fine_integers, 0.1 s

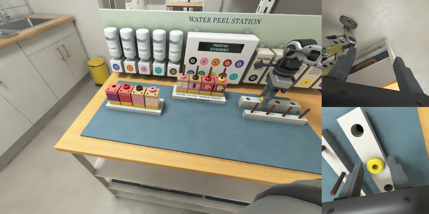R 374 -601 64, 0 0 -100, 74 -67 0, 42. L 200 420 255, 0 0 -100, 95 33 0, 64. Base. Head -20 45. Camera 116 -28 445, 67 -24 -71, -34 -94 0
37386,-60081,6351,28722,12720,-66,4173,20035,41956,25459,18224,25563,-45,6443,0,0,0,-3493,7838

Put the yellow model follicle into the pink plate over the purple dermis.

37383,-60085,6393,28769,12742,9,1956,20036,41960,25456,18223,25563,-45,6443,-1,-1,0,-3471,7838
